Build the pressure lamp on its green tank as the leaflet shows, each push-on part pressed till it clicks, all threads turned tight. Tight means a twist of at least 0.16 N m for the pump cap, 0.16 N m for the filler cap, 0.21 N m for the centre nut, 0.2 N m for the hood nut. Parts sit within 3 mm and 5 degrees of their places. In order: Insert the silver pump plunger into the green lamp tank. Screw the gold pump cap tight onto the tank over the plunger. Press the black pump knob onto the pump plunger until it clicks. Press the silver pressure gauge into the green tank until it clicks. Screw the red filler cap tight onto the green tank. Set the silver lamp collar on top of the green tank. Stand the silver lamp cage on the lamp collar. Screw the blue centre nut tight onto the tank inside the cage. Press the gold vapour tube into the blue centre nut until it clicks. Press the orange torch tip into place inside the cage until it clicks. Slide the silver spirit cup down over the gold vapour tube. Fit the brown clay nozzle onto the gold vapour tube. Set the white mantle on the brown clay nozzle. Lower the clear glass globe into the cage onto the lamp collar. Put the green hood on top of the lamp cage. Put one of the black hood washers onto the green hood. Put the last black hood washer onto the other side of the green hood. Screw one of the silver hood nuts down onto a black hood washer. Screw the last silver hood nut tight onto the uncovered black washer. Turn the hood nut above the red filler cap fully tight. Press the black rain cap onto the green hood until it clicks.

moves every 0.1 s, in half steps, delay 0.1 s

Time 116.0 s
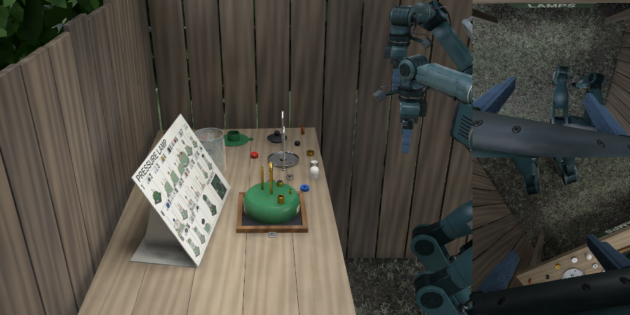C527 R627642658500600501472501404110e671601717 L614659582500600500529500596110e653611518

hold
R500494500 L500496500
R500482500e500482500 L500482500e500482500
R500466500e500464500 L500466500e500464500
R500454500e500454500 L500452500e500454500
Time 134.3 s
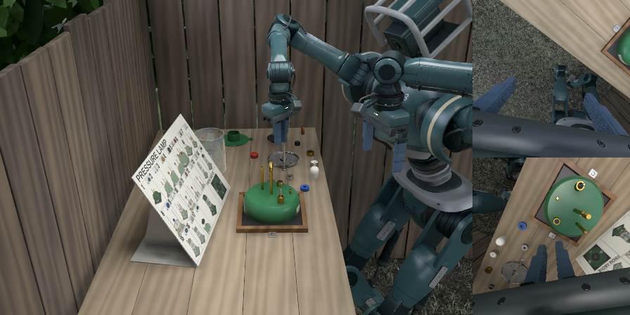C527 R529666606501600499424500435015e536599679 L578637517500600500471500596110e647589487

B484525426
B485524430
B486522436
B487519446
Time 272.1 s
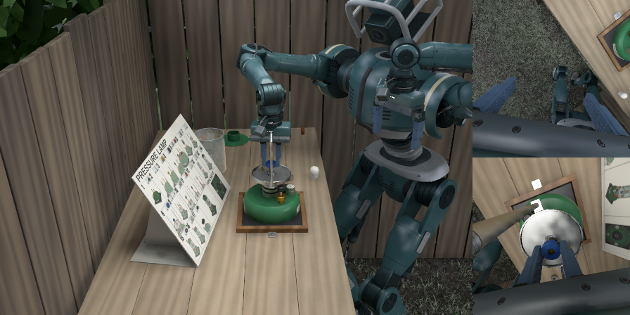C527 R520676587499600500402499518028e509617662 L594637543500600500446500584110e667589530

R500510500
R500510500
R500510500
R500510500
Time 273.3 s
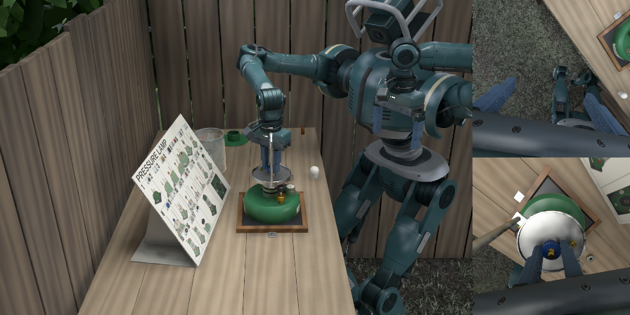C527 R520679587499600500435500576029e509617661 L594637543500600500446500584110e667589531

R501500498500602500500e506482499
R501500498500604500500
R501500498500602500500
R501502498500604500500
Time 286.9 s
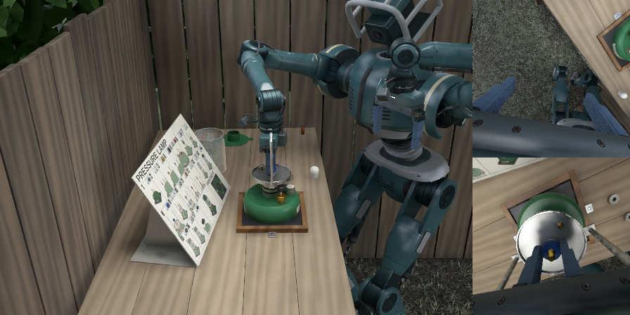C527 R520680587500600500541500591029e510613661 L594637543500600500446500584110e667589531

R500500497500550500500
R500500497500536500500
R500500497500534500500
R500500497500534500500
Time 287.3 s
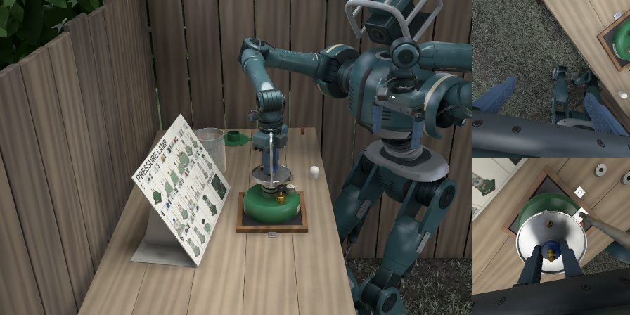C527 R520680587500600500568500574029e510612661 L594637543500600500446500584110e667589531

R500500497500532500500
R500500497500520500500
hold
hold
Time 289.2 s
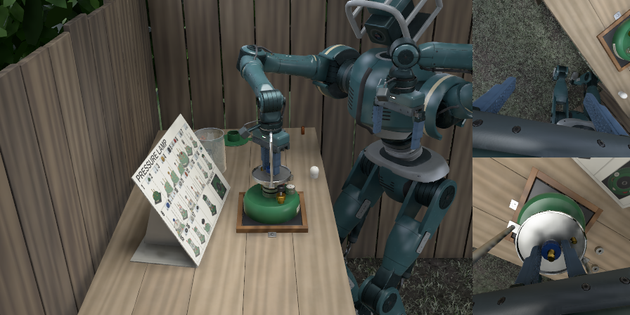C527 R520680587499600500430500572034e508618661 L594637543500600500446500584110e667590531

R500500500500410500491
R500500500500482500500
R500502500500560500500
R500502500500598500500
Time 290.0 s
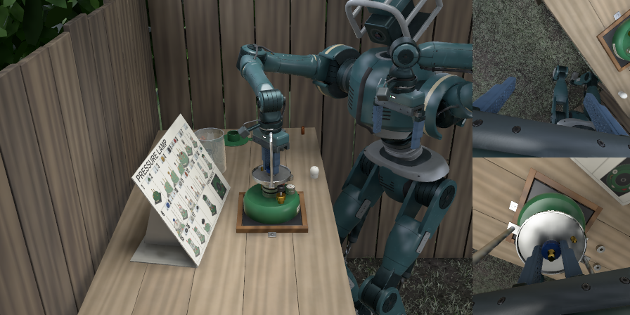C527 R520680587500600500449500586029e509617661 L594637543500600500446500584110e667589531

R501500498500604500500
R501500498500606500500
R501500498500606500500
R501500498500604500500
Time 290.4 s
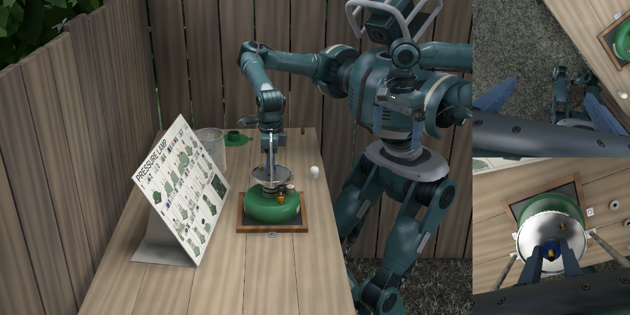C527 R520680587500600500524500597029e509615661 L594637543500600500446500584110e667589531

R501500498500590500510
R500500497500520500505
R498500499500440500500
R500500500500402500500
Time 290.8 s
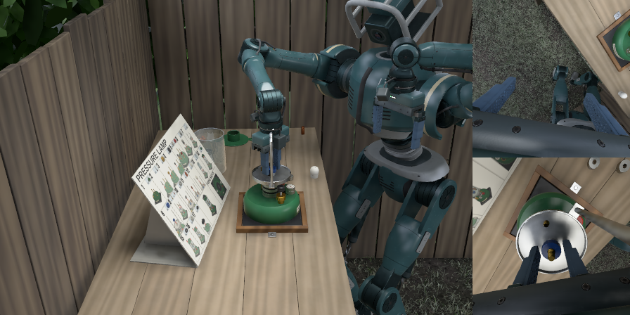C527 R520680587500600500569500572037e510613661 L594637543500600500446500584110e667589531

R500500500500396500500
R500500500500396500500e497508500
R500500500500396500500
R500500500500394500500
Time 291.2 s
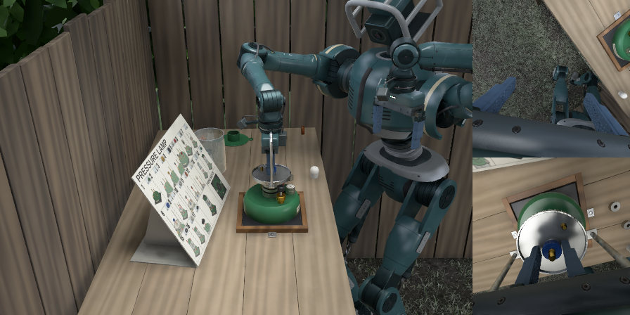C527 R520680587500600500492500600034e509616661 L594637543500600500446500584110e667589531

R500502500500394500500
R499500502500396500500
R500500500500396500500
R500500500500396500500
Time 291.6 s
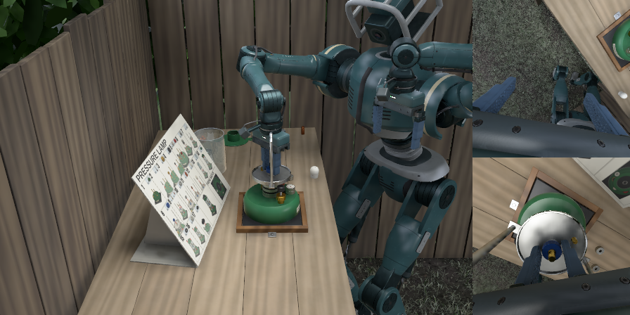C527 R520680587500600500431500572034e508619661 L594637543500600500446500584110e667589530

R500500500500410500489
R500502500500482500500
R500500500500560500500e503488500
R500500500500598500500
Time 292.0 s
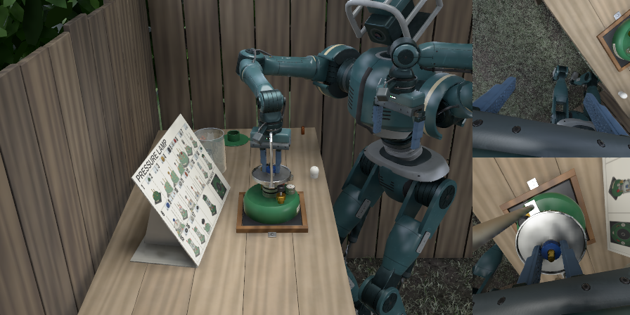C527 R520681587500600500404500528029e508621661 L594637543500600500446500584110e667589530

R500500500500604500500
R500500500500604500500
R500500500499606502500
R500500500500604500500
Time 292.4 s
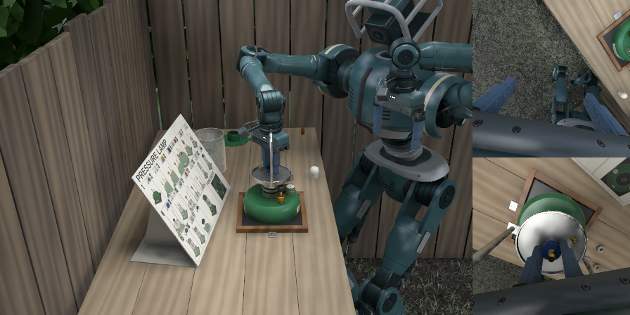C527 R520681587500600500449500586028e508618661 L594637543500600500446500584110e667589530

R501500498500604500500
R501500498500604500500e507480498
R501500498500606500500
R501500498500604500500
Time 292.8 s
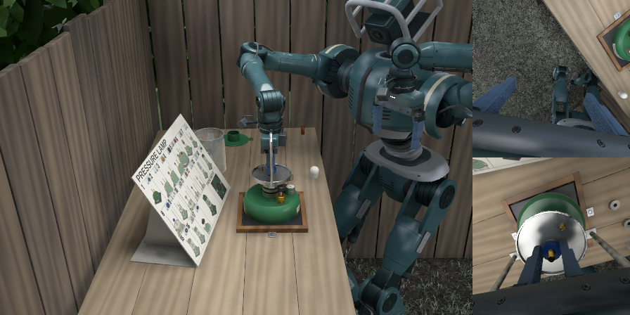C527 R520681587500600500524500597028e509615661 L594637543500600500446500584110e667589531

R501500498500590500510
R500500497500518500505
R498500499500442500500
R500500500500404500500
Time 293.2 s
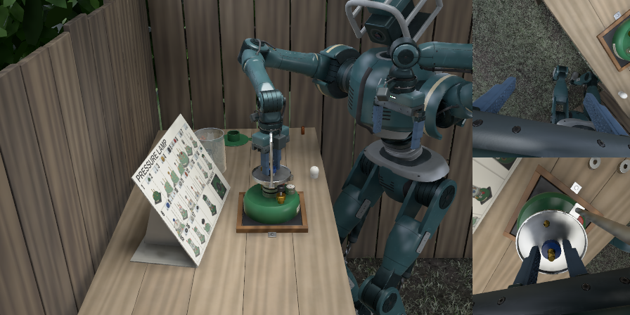C527 R520681587500600500569500573033e510613661 L594637543500600500446500584110e667589531

R502500501500396500500
R500500500500396500500
R500500500500394500500
R500500500500394500500e497510500
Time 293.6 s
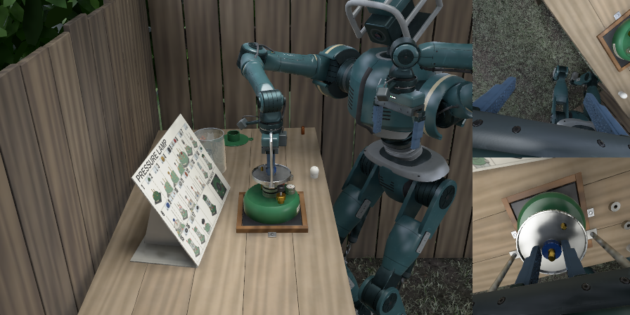C527 R520681587500600500492500600033e509617661 L594637543500600500446500584110e667589531

R499500502500394500500
R500500500500394500500
R500502500500396500500
R500502500500396500500
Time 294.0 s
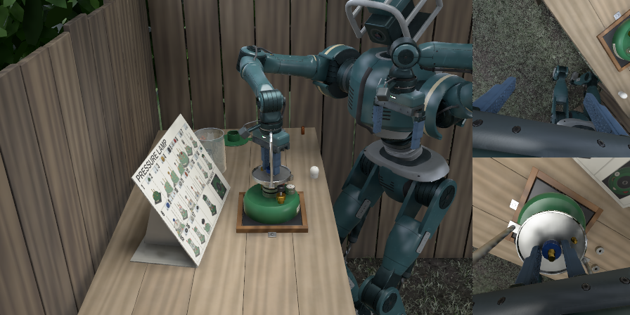C527 R520681587500600500430500572033e508619661 L594637543500600500446500584110e667589531

R500500500500408500489
R500500500500480500500e500496503
R500500500500560500500
R500500500500598500500
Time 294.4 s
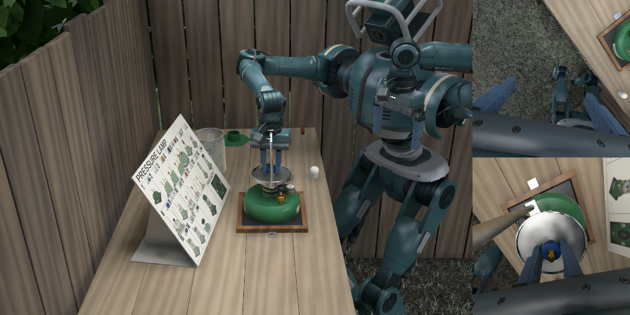C527 R520681587500600500404500528029e508621661 L594637543500600500446500584110e667589531

R500500500500606500500
R500500500500606500500
R500500500500604500500
R500500500500604500500
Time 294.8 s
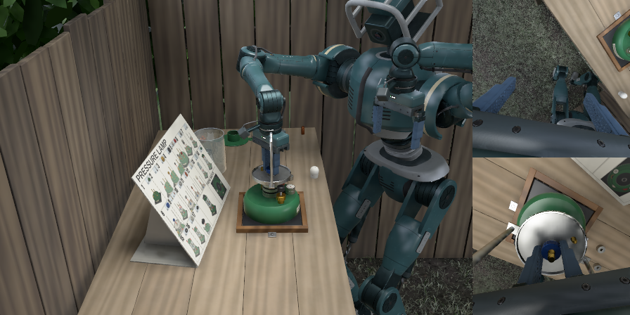C527 R520681587500600500449500586028e508618661 L594637543500600500446500584110e667589531

R501500498500606500500e506480499
R501500498500606500500
R501500498500604500500
R501498498500606500500
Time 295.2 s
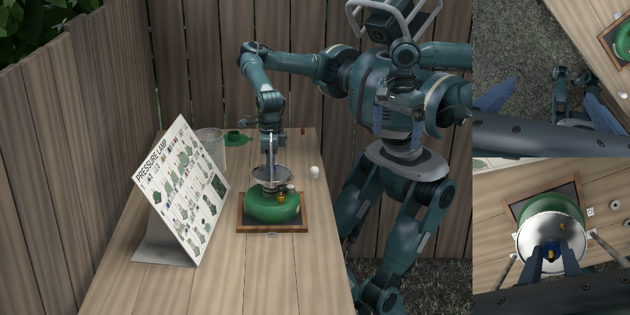C527 R520681587500600500533500594028e510614661 L594637543500600500446500584110e667589531

R501498498500598500500
R500498497500560500500
R500498497500524500500
R500500500500488500500
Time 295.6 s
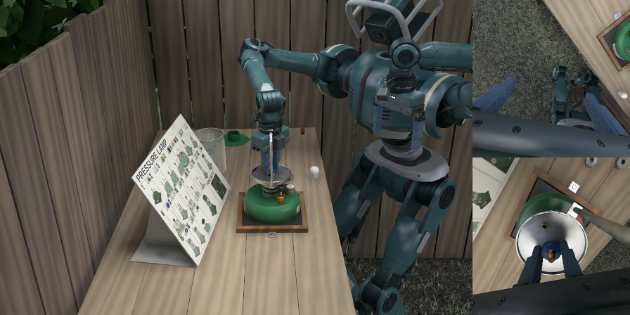C527 R520681587500600500577500563028e510613661 L594637543500600500446500584110e667589531

hold
hold
hold
hold
R500500500500506500492
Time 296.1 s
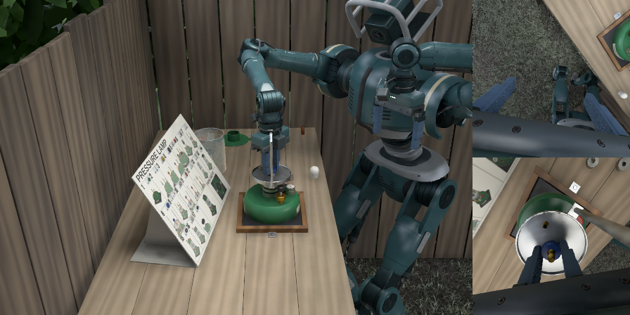C527 R520681587500600500574500567028e510613661 L594637543500600500446500584110e668589530

R500500500500512500500
R500500500500510500500
hold
hold
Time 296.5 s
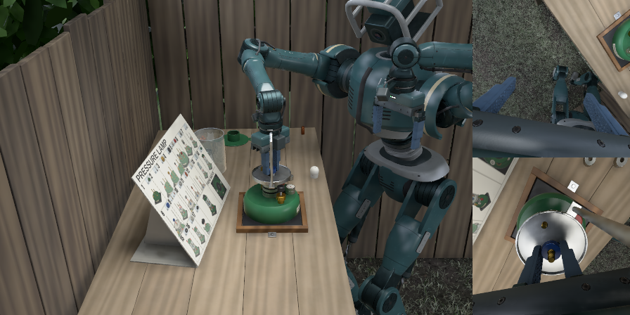C527 R520681587500600500577500563028e510613661 L594637543500600500446500584110e667589531

hold
hold
R500500500500502500510
hold
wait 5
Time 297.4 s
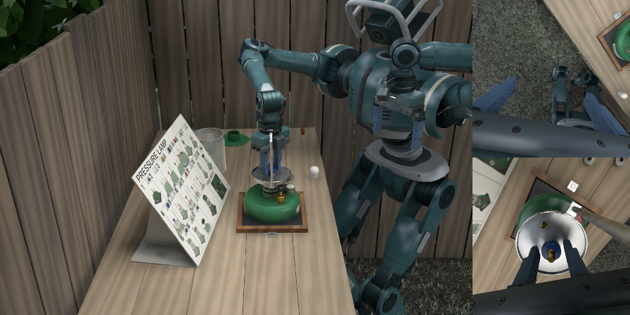C527 R520681587500600500578500563038e510613661 L594637543500600500446500584110e667589531

hold
R500466500
R499432502
R494408505
R485404513500500500493
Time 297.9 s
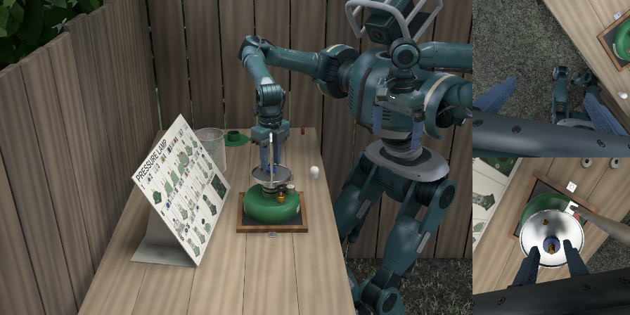C527 R519672587500600500578500563038e511608663 L594637543500600500446500584110e667589531

R463416535500498500500
R445436556
R431456568
R426468574500498500500
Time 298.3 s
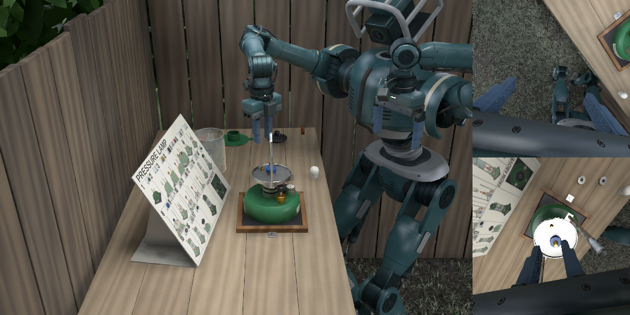C527 R510655596499600500577501563031e511603674 L594637543500600500446500584110e667589530

R426474574
R423474574500498500500
R423478574
R423486574502498501500
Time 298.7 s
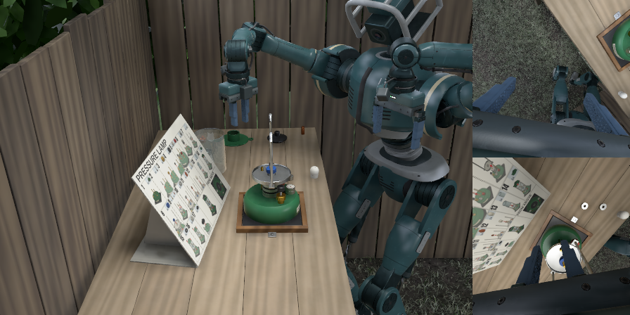C527 R493649612500600499577501564031e510605687 L594637543500600500446500584110e668589530

R422496576502496501500e500508543
R422506576e501510541
R425518576500498500500
R426528574
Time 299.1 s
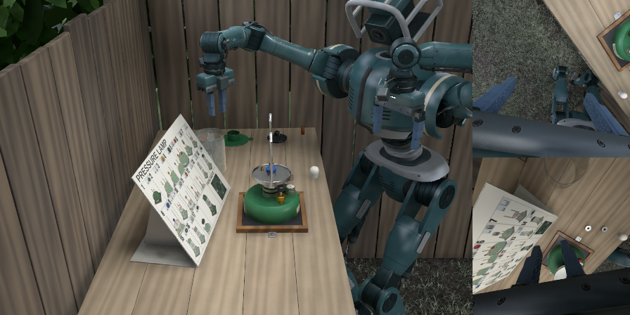C527 R476649628500600500575500566031e509608696 L594637543500600500446500584110e668589531

R427538573502498501500
R429546569502498501500
R433554565
R435560561500498500500
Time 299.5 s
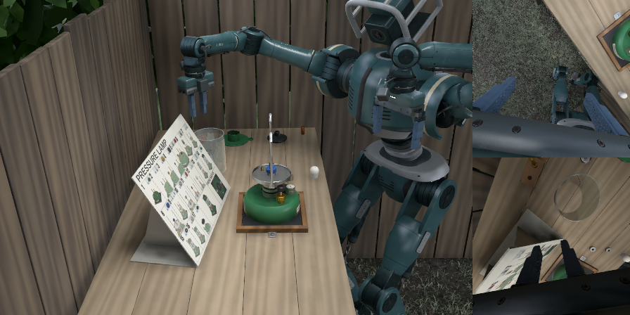C527 R463656642500600500574500567031e509613700 L594637543500600500446500584110e668589531

R435564561
R437564560500498503500
R438564561500498503500
R438564561500498500500
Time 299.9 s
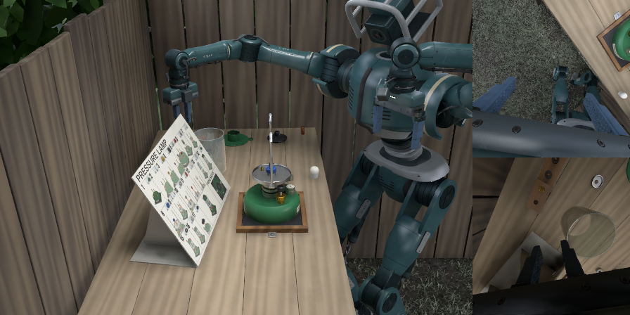C527 R448670655500600500573500568031e507620702 L594637543500600500446500584110e668589531

R438564561
R443564555502498501500
R459562537
R478558519
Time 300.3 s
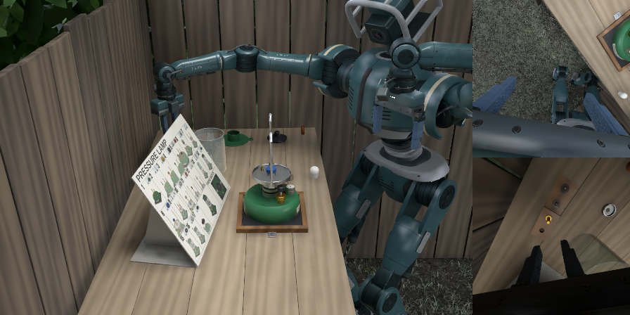C527 R435684668500600501572499569031e505628697 L594637543500600500446500584110e668589531

R491554506
R496550502
R498530499
R501510498
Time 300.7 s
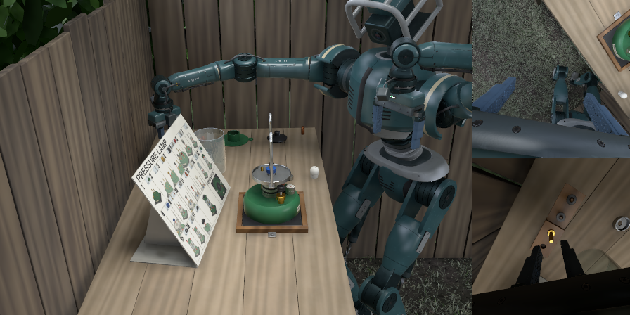C527 R432696670500600501572499569031e504634693 L594637543500600500446500584110e668589531

hold
R500498500
R500502500500500500487
R500522500
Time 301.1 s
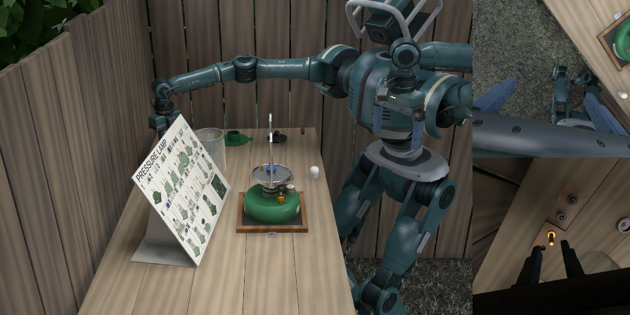C527 R432697670500600501572499569031e504635693 L594637543500600500446500584110e667589531

R500542500499500502500
R500552500
R500552500
R501542498
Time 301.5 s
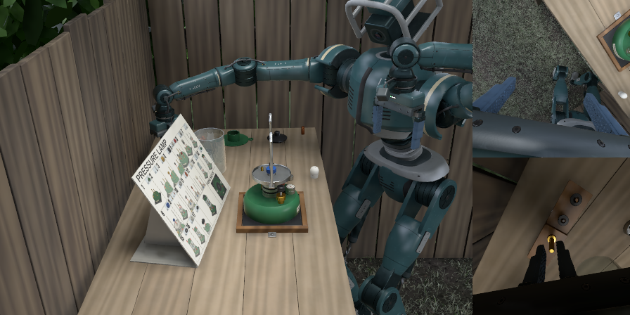C527 R432704670499600500572500569018e504638693 L594637543500600500446500584110e667589531

R501530498
R500514500
hold
hold
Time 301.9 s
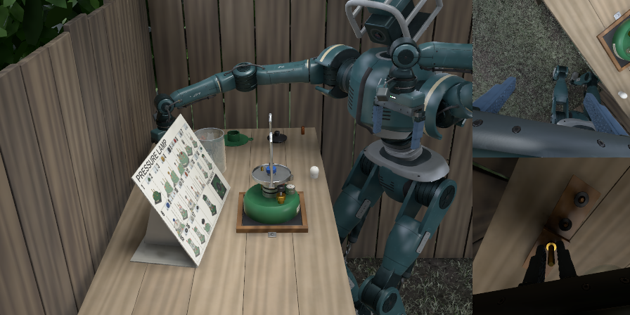C527 R433711670499600500572500569018e504642692 L594637543500600500446500584110e667589531

R500500500500500500482
hold
hold
hold
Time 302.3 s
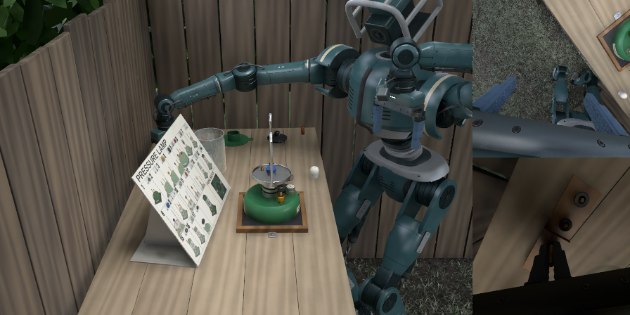C527 R433711670499600500572500569008e504642692 L594637543500600500446500584110e667589531

hold
hold
R500466500
R500430500
R500404500
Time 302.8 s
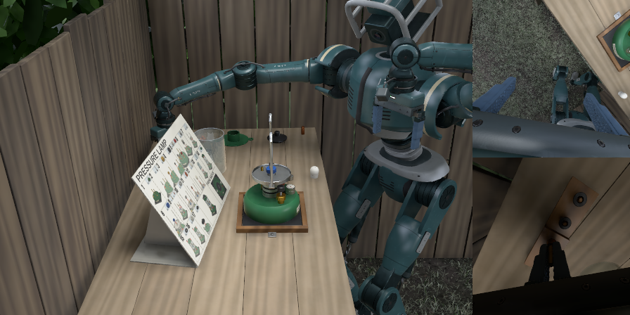C527 R432706670499600500572500569008e504640692 L593637543500600500446500584110e668589531

R502394497e504444511
R511390489500498500500e506438515
R523396477500494500500
R539412462500490500500
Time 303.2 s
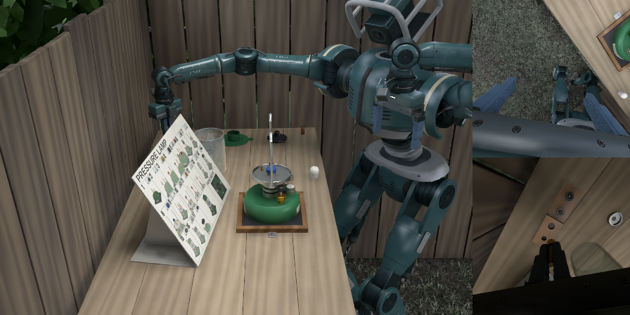C527 R435681668498600500571501571008e505626697 L594637543500600500446500584110e667589531

R556424447500486500500
R567440435501484498500
R572452429500482497500
R574460426498482499500
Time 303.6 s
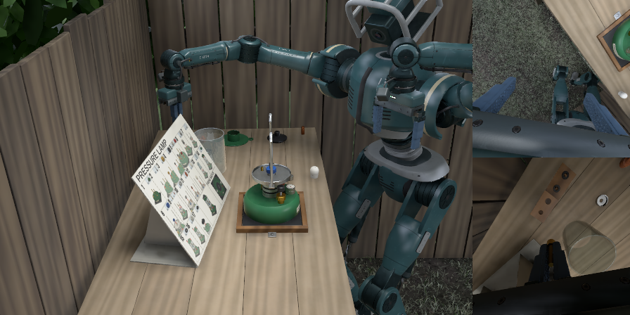C527 R446668657498600501563500577008e507620702 L594637543500600500446500584110e667589531

R574460426498482499500
R574462426498482499500
R574466426500482497500
R575470424501482498500e502474474
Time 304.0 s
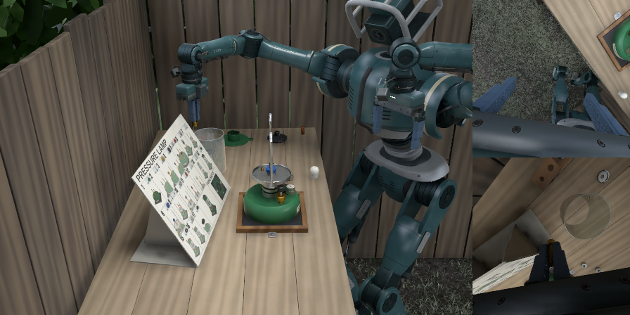C527 R463660641498600500552501585008e508615702 L594637543500600500446500584110e667589531

R577474423500480500500e503472470
R580478422500480500500
R578484424498482499500
R580490422498480499500
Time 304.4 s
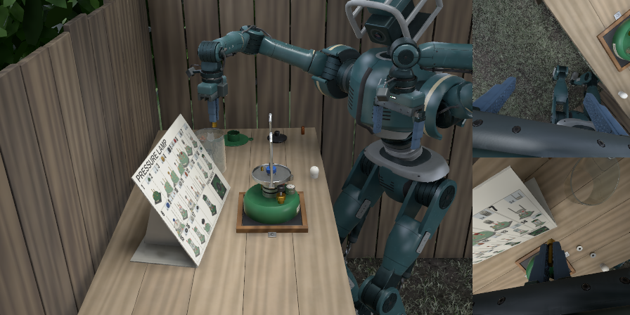C527 R480655625498600500540500592008e509610695 L594637543500600500446500584110e667589531

R578496421498480499500
R578500421500482500500
R578504424500482500500
R580504422500480500500
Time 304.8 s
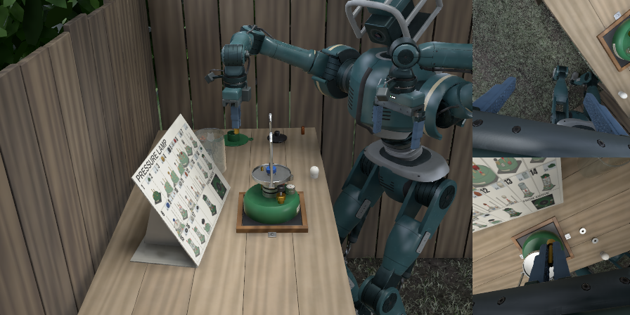C527 R497654608498600500526501597008e509607684 L594637543500600500446500584110e667589531

R580506422498480499500
R578508424498480499500e513488430
R569512432500484500500
R548524454500488500500
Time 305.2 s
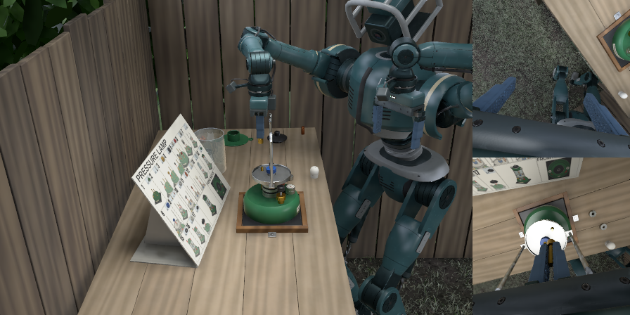C527 R515656592499600499511501599008e511605670 L594637543500600500446500584110e667589531

R525538474
R507546490
R501544498
R502528501
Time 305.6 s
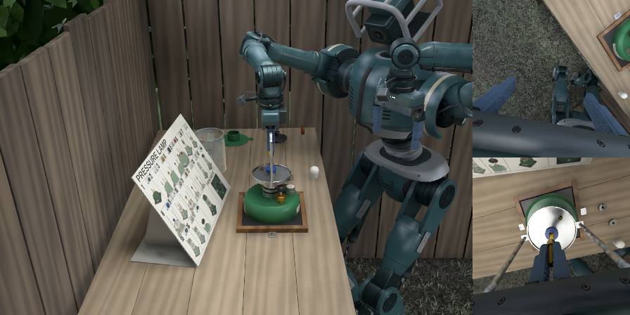C527 R520664587499600499508501600008e512607662 L594637543500600500446500584110e667589530

hold
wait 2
R497500500
R497504500
R497508500502500501500
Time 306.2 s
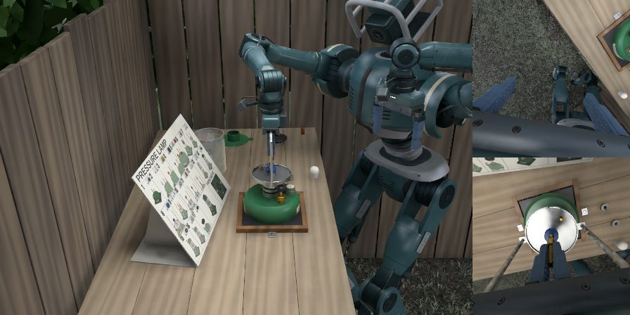C527 R520666587499600499508501600008e511609662 L594637543500600500446500584110e668589530

R500510500
R500510500
R500510500
R500510500
